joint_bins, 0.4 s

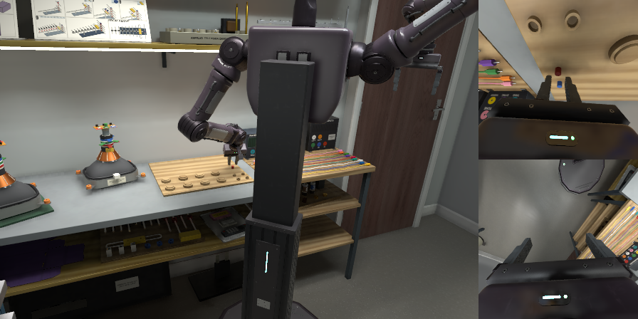R joints 27 134 -5 135 -77 46 139, 286 -362 505, 0 0 -100, 19 98 0, 110. L joints -18 28 -6 96 -2 -54 55, 436 380 47, 41 28 -87, -56 83 0, 27. Torso joints 900. Base. Camera -1006 -219 661, 87 34 -36, 38 -93 3

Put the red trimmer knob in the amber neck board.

128 128 128 128 128 128 128 255 133 127 119 114 136 137 125 62 128 128 128 128
